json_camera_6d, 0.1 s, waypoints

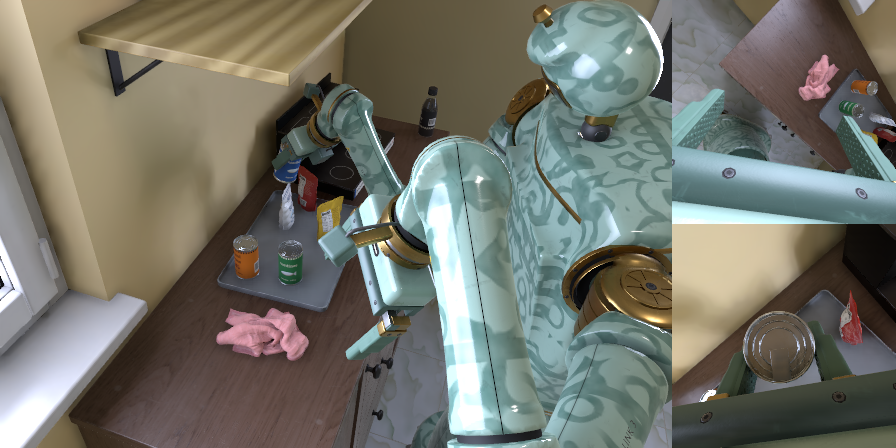R -97 -131 1145, -56 33 76, 70 -31 65, 46. L 13 82 615, -43 55 72, -20 -83 52, 110. Base. Camera 1609, 5 -77 -63
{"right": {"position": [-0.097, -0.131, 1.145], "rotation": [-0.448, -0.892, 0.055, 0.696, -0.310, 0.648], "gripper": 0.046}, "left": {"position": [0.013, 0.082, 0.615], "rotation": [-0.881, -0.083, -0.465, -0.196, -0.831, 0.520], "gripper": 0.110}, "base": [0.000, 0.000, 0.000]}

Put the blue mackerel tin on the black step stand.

{"right": {"position": [-0.068, -0.160, 1.179], "rotation": [-0.506, -0.862, -0.024, 0.629, -0.388, 0.674], "gripper": 0.036}, "left": {"position": [0.013, 0.082, 0.615], "rotation": [-0.881, -0.084, -0.466, -0.196, -0.831, 0.521], "gripper": 0.110}, "base": [0.000, 0.000, 0.000]}
